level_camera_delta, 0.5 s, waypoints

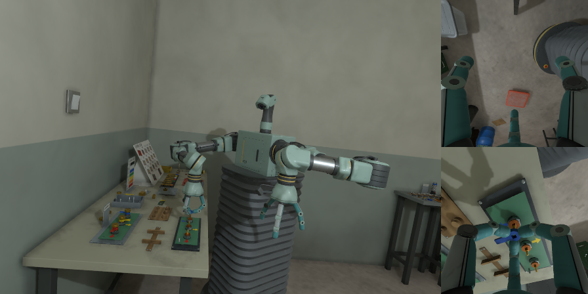R -87 431 1069, 0 100 -1, 64 -1 -77, 16, tips 0 -17 132, 14 7 132, -14 8 132. L 246 338 817, 0 100 0, -61 0 80, 142, tips 0 82 147, 71 -41 147, -71 -41 147. Base. Camera 488, 1 11 99, 99 -11 0

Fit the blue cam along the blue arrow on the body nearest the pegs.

R500517501501499500485t500504498i494497496m506497496 B500500500
